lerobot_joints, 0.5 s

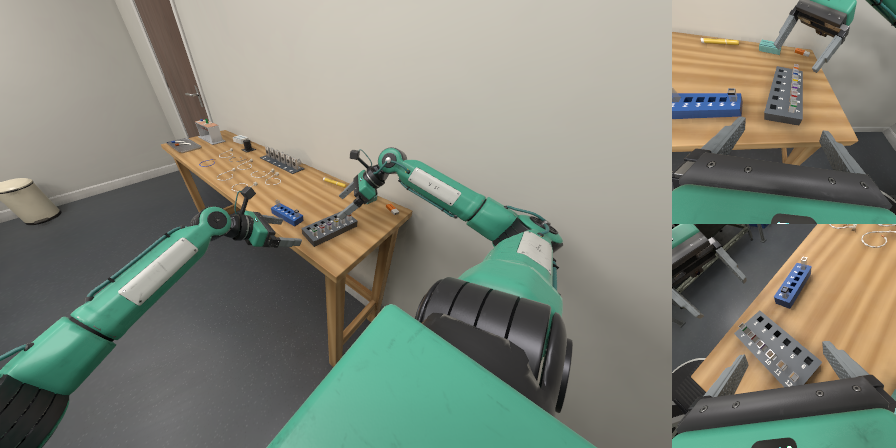R joints -20 73 32 105 -79 70 -36, 519 -535 91, 52 44 -74, 65 -76 0, 110. L joints 73 -8 -77 65 104 -48 136, 565 -339 72, -16 -84 -52, -98 19 0, 110. Torso joints 522. Camera 113 -67 504, 53 -57 -62, -73 -68 0
{"right_j1.pos": -19.7, "right_j2.pos": 72.9, "right_j3.pos": 32.5, "right_j4.pos": 104.5, "right_j5.pos": -78.7, "right_j6.pos": 69.9, "right_j7.pos": -36.3, "right_grip.pos": 100, "left_j1.pos": 72.9, "left_j2.pos": -7.8, "left_j3.pos": -76.6, "left_j4.pos": 64.8, "left_j5.pos": 104.3, "left_j6.pos": -48.3, "left_j7.pos": 136.2, "left_grip.pos": 100, "t1.pos": 521.5}

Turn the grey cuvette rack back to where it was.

{"right_j1.pos": -16.5, "right_j2.pos": 91.8, "right_j3.pos": 14.4, "right_j4.pos": 94.7, "right_j5.pos": -54.8, "right_j6.pos": 68.1, "right_j7.pos": -63.9, "right_grip.pos": 100, "left_j1.pos": 72.9, "left_j2.pos": -7.7, "left_j3.pos": -76.5, "left_j4.pos": 65.0, "left_j5.pos": 104.4, "left_j6.pos": -48.4, "left_j7.pos": 136.2, "left_grip.pos": 100, "t1.pos": 521.6}
